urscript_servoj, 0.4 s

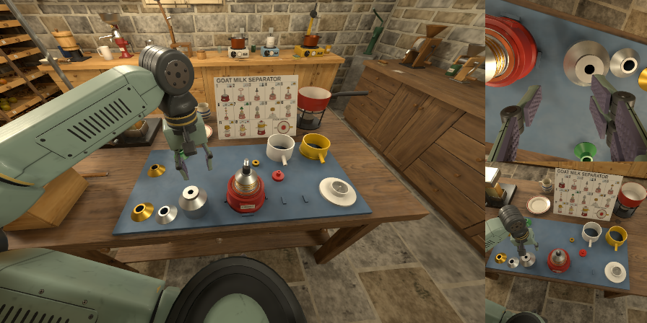R joints -82 107 60 122 59 104 116, 555 94 198, 0 -1 -100, -27 96 -1, 56. Torso joints 617. Base. Head -5 45. Camera 237 -7 529, 70 -6 -71, -9 -100 0
servoj([-1.4328, 1.8626, 1.0526, 2.1275, 1.0302, 1.8170, 2.0282])
rq_move(137)
set_torso([0.617])
set_base([0.000, 0.000, 0.0000])
set_head([-0.0859, 0.7853])

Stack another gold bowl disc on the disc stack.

servoj([-1.6624, 1.8377, 1.1898, 2.1131, 1.1382, 1.7406, 2.3305])
